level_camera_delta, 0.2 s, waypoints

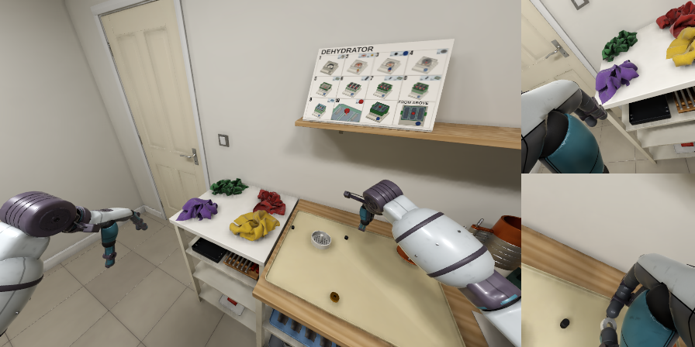R 440 550 558, -2 100 -3, 62 3 78, 6, tips 24 37 134, 27 72 135, 9 55 79. L -443 472 405, 0 100 0, -7 0 -100, 119, tips 21 14 152, 30 -130 154, 6 -130 154. Base. Camera 684, 0 47 88, 100 0 0

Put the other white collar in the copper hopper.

R552483485501498500494t501505498i501496499m500500500 L500500500500500500500 B500500500
